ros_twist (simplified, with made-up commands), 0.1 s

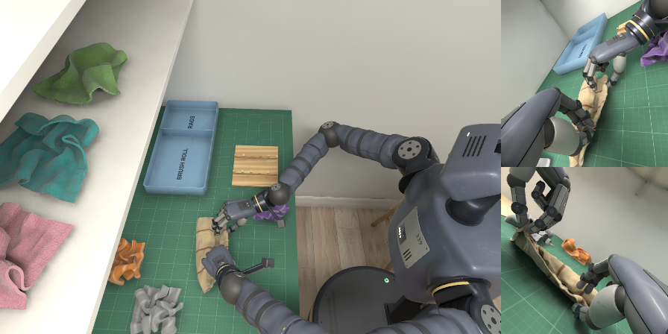R 628 -118 805, 54 25 -81, 77 25 59, 22, tips 15 28 124, 24 65 125, 6 65 125, -10 40 66, -21 39 60. L 607 19 851, 3 -18 -98, -52 83 -17, 0, tips 15 -41 123, 23 -55 124, 6 -54 124, -10 -43 56, -22 -42 51. Base. Camera 513 447 1840, 3 -63 -78, -100 -4 0

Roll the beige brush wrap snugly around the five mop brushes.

right_twist: {linear: {x: 0.010, y: 0.001, z: -0.001}, angular: {x: 0.00, y: 0.00, z: 0.00}}
right_gripper: {position: 0.017}
right_thumb: {thumb_x: 0.000, thumb_y: 0.040, thumb_z: -0.010}
right_index: {index_x: 0.000, index_y: -0.019, index_z: 0.000}
right_middle: {middle_x: 0.000, middle_y: -0.021, middle_z: 0.000}
right_ring: {ring_x: 0.009, ring_y: 0.009, ring_z: -0.015}
right_little: {little_x: 0.000, little_y: 0.010, little_z: -0.010}
left_twist: {linear: {x: 0.000, y: 0.000, z: 0.000}, angular: {x: 0.00, y: 0.00, z: 0.00}}
left_gripper: {position: 0.000}
left_thumb: {thumb_x: 0.000, thumb_y: 0.000, thumb_z: 0.000}
left_index: {index_x: 0.000, index_y: 0.000, index_z: 0.000}
left_middle: {middle_x: 0.000, middle_y: 0.000, middle_z: 0.000}
left_ring: {ring_x: 0.000, ring_y: 0.000, ring_z: 0.000}
left_little: {little_x: 0.000, little_y: 0.000, little_z: 0.000}
cmd_vel: {linear: {x: 0.000, y: 0.000}, angular: {z: 0.00}}
